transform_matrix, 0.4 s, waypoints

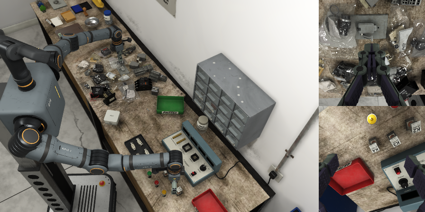R 641 -216 171, 0 0 -100, 0 100 0, 106. L 329 706 124, 2 1 -100, 46 -89 0, 0. Camera 568 -803 1524, 1 61 -79, 100 -3 -1
right matrix: -1.000 0.000 -0.002 0.641 0.000 1.000 -0.002 -0.216 0.002 -0.002 -1.000 0.171; gripper: 0.106
left matrix: 0.887 0.462 0.019 0.329 0.462 -0.887 0.010 0.706 0.022 0.000 -1.000 0.124; gripper: 0.000

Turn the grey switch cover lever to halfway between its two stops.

right matrix: -1.000 0.000 -0.001 0.641 0.000 1.000 -0.001 -0.216 0.001 -0.001 -1.000 0.171
left matrix: 0.882 0.462 0.088 0.328 0.460 -0.887 0.042 0.704 0.097 0.004 -0.995 0.075
